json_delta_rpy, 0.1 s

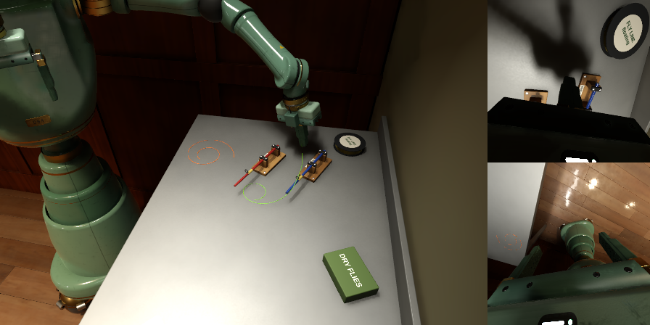R 410 37 1166, 0 0 -100, 0 -100 0, 110. L 463 661 894, 15 18 -97, 86 47 22, 0. Camera 1110 192 1495, -69 30 -65, 42 91 -2

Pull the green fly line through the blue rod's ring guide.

{"left": {"position": {"x": -2.2, "y": 1.5, "z": -4.4}}}
